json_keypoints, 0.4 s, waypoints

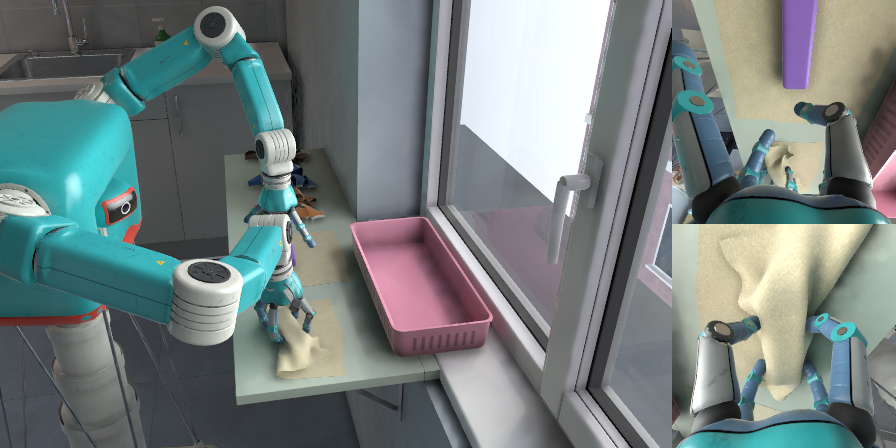R 442 -109 24, 10 3 -100, -90 42 -7, 66, tips 0 -39 124, 38 0 123, 0 40 124, -37 0 124. L 431 126 98, -1 0 -100, 64 77 -1, 35, tips 0 24 123, 96 0 109, 0 -24 123, -92 0 112. Base. Camera 465 -1093 768, 7 88 -47, 100 -8 -1
{"right": {"points": [430.3, -112.7, 143.7, 480.6, -127.5, 27.5, 402.9, -91.3, 21.0], "thumb": [0.0, -39.5, 123.6], "index": [37.6, 0.0, 123.3], "middle": [0.0, 39.9, 123.7], "ring": [-37.3, 0.0, 123.5]}, "left": {"points": [432.2, 125.7, 217.6, 448.2, 146.8, 97.4, 413.2, 104.5, 97.9], "thumb": [0.0, 24.2, 123.0], "index": [95.9, 0.0, 108.7], "middle": [0.0, -24.2, 123.2], "ring": [-92.0, 0.0, 112.2]}, "base": [0.0, 0.0, 0.000]}

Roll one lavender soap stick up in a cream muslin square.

{"right": {"points": [430.5, -112.7, 143.5, 472.5, -123.6, 26.7, 411.4, -95.2, 21.6], "thumb": [0.0, -30.5, 122.9], "index": [34.5, 0.0, 123.3], "middle": [0.0, 36.2, 123.6], "ring": [-34.0, 0.0, 123.4]}, "left": {"points": [432.4, 125.4, 217.5, 448.4, 146.7, 97.3, 413.2, 104.1, 97.8], "thumb": [0.0, 24.0, 123.8], "index": [95.5, 0.0, 109.2], "middle": [0.0, -25.6, 123.0], "ring": [-96.0, 0.0, 108.2]}, "base": [-0.1, 0.0, 0.000]}
